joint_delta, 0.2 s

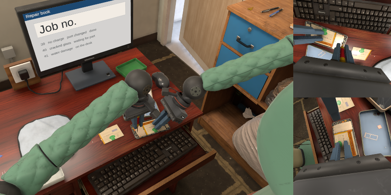R joints 86 62 -120 121 97 -24 -37, 605 -192 21, 12 66 -74, 99 -17 0, 13. L joints 53 17 -71 108 57 -106 78, 619 -111 59, 0 0 -100, 5 100 0, 13. Torso joints 658. Base. Camera 95 211 824, 58 -40 -71, -53 -85 4

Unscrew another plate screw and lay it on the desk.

R499497497498494500505501 L543512453500537540234487 B500500500
